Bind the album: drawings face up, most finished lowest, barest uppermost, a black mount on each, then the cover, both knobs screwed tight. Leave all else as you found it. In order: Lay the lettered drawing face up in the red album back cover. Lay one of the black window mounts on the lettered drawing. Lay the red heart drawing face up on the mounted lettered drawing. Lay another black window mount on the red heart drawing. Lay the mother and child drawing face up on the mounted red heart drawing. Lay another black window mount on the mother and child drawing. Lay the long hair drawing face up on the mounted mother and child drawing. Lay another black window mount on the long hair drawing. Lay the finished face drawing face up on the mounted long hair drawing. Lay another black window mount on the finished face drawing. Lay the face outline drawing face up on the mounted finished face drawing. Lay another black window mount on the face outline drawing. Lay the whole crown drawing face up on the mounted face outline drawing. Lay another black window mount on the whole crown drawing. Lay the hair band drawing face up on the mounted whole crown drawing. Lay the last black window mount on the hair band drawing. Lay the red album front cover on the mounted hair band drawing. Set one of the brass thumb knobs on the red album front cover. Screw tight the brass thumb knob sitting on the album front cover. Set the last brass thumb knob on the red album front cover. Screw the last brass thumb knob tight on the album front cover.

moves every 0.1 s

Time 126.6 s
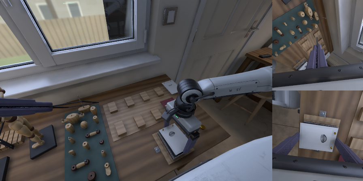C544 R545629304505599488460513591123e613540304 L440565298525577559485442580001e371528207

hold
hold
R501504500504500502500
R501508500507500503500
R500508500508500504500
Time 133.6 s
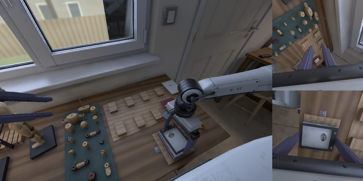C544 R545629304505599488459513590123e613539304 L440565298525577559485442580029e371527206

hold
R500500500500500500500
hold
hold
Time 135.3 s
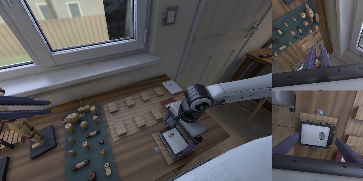C544 R546629307500600500459500591128e617539299 L438565298523577559480444580013e371527205

R511488546 L473458498494480495500
R514494554 L465446497493477494500
R514499557 L457446495493475493500
R514500558e490495511 L452459492492473493500e503485497
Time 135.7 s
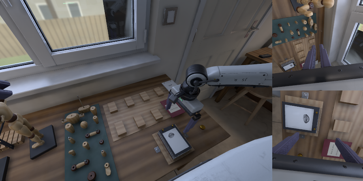C544 R551626329500600500459500591128e617538300 L423544297510581558450454573013e372521205

R514500557 L450476490492472493500e503489496
R514500558 L447490489492472493500e501496492
R514501558 L445501487491473492500e499502490
R514501558 L443512484491473492500e498507487
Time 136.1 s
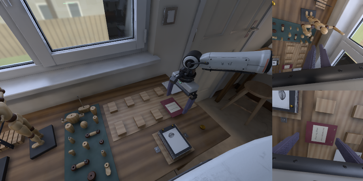C544 R557625354500600499459500591128e610536306 L400538292498587548419471551013e372518201

R514501557 L443522483492474493500e498510486
R515501557 L445531483492474494500
R514502556 L448537485492474494500
R512504549 L452544488491475493500
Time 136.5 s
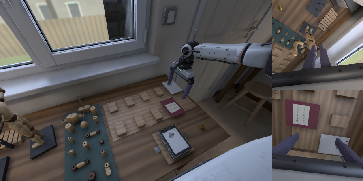C544 R562626376499600499459500591128e597538316 L379548285492593537404483522013e372524196

R510506541 L457549491492476493500
R508510528 L465553497493476494500
R505514515 L474557503493477495500
R502512507 L484561510493479495500e499505516
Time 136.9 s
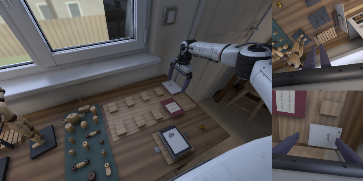C544 R566630392500600500459500591128e584543321 L361574283492598521402496482013e371529197

R501508503 L492564515494481495500
L499562518495483496500
L504560518496485497500
L505549516498490498500
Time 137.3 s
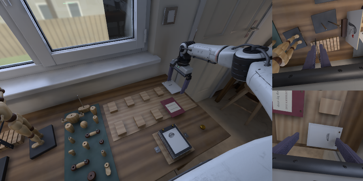C544 R566631392500600500459500591128e584544322 L359601289495599510410500457013e371533208

L505537511499494499500
L503521506
L501509502
hold
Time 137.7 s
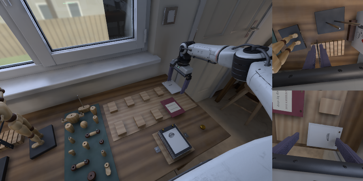C544 R566631392500600500459500591128e584544322 L360612292495600508412500452013e371536212

hold
hold
hold
hold
B503500500
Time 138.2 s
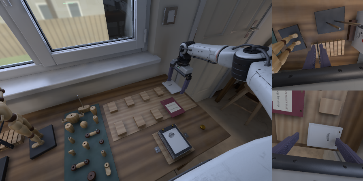C544 R566631392500600500459500591128e584544322 L360612292495599509412500452013e371536212

B512500500
B519500500
B516500500
hold
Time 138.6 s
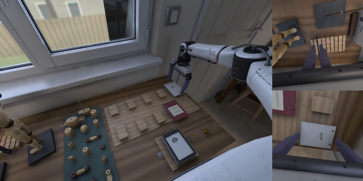C545 R567631392500600500459500591128e584544320 L360612292495600508412500453013e371536211

hold
hold
hold
hold
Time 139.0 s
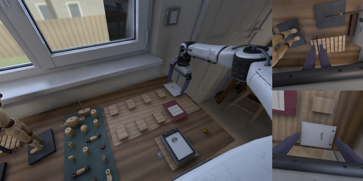C544 R566631392500600500459500591128e584544321 L360612292495600509412500453013e371536212

hold
R499506499 L501505499
R498513500 L501511499
R499514500 L500517500
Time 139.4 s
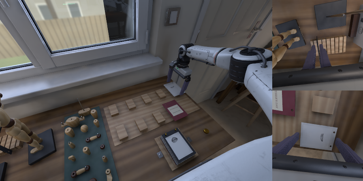C544 R566635392500600500459500591128e583545322 L360615292495600509412500453013e371537212

R500509500 L500519500
R500505500 L500515500
R500501500500500500492 L500509500500500500486
R500500500
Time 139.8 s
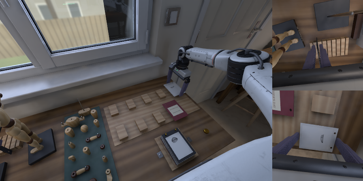C544 R566636392500600500459500591128e582547322 L360621292495600509412500453013e371539213

hold
hold
hold
hold
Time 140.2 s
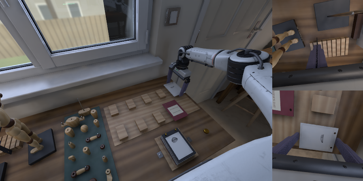C544 R566636392500600500459500591128e582547322 L360621292495600509412500453002e371539213

hold
hold
R500498500 L500499500
R500491500500500500496 L500494500
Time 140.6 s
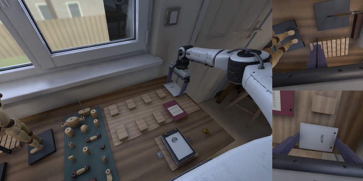C544 R566636392500600500459500591123e582547322 L360620292495600509412500453002e371539213

R500482497 L500485500
R497473485 L500468500
R493469471499500500500 L500453499
R490478456497500500500 L500445499e501481497
